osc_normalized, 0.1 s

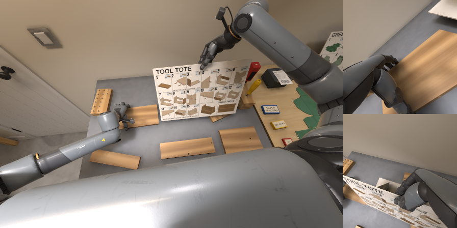R 524 -208 302, -41 51 -75, 86 -4 -50, 0, tips 17 38 123, 24 51 125, 6 53 124, -13 54 120. L 483 194 13, 0 1 -100, -100 3 0, 96, tips 17 26 116, 30 -117 116, 6 -118 118, -19 -117 114. Base. Head -9 62. Camera 114 -11 698, 46 -7 -89, -16 -99 0

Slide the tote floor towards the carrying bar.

[0.000, 0.000, 0.000, 0.000, 0.000, 0.000, 1.00, 0.000, 0.000, 0.000, 0.000, 0.000, 0.000, 0.000, 0.000, 0.000, 0.000, 0.000, 0.000, -0.080, 0.059, 0.000, -0.001, -0.004, -0.003, -1.00, 0.000, 0.000, 0.000, 0.006, -0.002, 0.004, 0.000, 0.000, 0.000, 0.000, 0.000, 0.000, 0.000, 0.000, 0.000, 0.000, 0.000]
